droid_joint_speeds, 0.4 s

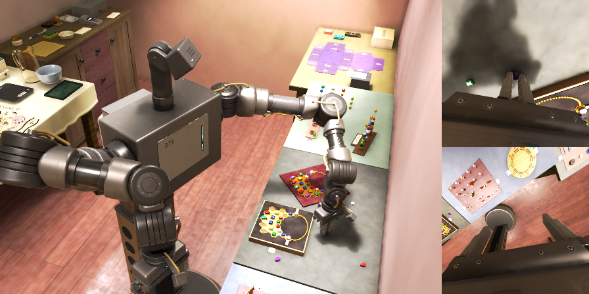R joints -25 140 35 112 -69 39 146, 446 -382 404, 0 0 -100, 0 -100 0, 110. L joints 84 45 -115 95 -61 -6 -58, 495 355 17, 0 0 -100, -31 -95 0, 13. Torso joints 832. Camera 898 -715 1206, -52 61 -60, 75 66 0

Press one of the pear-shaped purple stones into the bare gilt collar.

[0.00, 0.00, 0.00, 0.00, 0.00, 0.00, -0.01, 0.00, 0.17, 0.05, 0.04, 0.38, -0.17, -0.03, 0.53, 1.00, -0.002]
